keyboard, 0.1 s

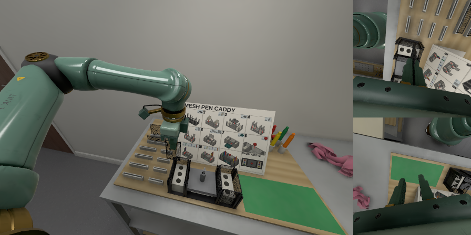R 445 266 118, 0 100 -1, -98 0 -21, 29. L -11 310 288, -1 100 2, 21 -2 98, 2. Base. Camera 546, 0 56 83, 100 0 0

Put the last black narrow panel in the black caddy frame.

L> d5 f5 s18 x2
